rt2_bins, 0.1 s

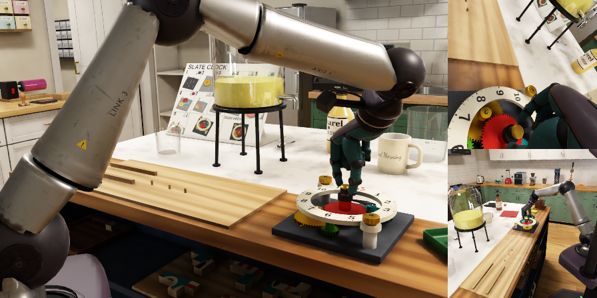R 591 136 92, 0 0 -100, 4 100 0, 20, tips 15 23 125, 15 71 126, 6 44 72, -10 40 65, -22 39 59. Base. Camera 187 -543 359, 24 94 -25, 97 -26 -3

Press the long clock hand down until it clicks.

0 128 128 132 128 128 128 202 128 128 128 128 128 128 128 128 129 128 128 128 128 128 128 128 128 128
